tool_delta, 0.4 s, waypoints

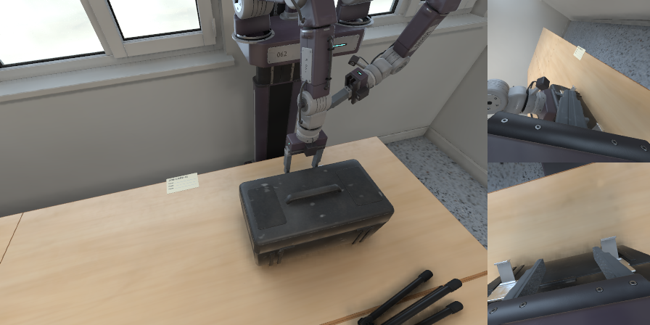R 170 606 511, 1 100 -2, 97 0 22, 90. L 248 459 645, -84 42 -34, 32 89 33, 0. Camera 736, -3 74 67, 100 4 0

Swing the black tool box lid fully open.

R485471493500500500500 L500500501
